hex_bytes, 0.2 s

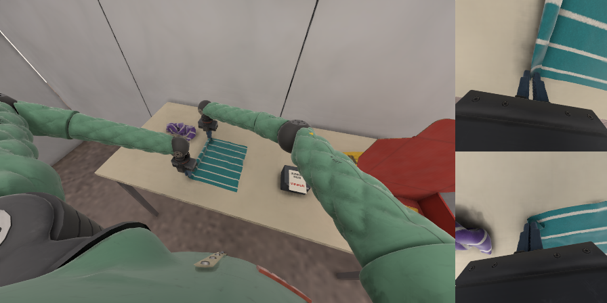R -116 684 722, 1 100 0, 96 -1 -29, 1. L -205 681 433, 0 100 0, 96 0 -29, 8. Base. Head 17 49. Camera 715, 0 76 65, 100 0 0

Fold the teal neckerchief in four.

8017FC803800800800B488027FC803800800800B58800800800800800
